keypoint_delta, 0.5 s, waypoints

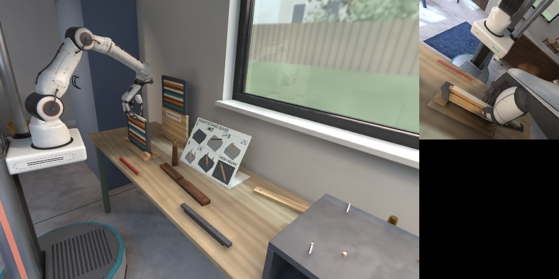R -453 447 1450, 16 98 13, -77 21 -60, 8, tips 18 49 177, 33 77 176, 9 79 177, -15 61 80, -31 59 72. Base. Camera 1461, 2 38 93, 100 -5 0

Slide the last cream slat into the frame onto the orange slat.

R517503515462510467474499476t505521494i499494498m499493497r500500500l501500500 B500500500
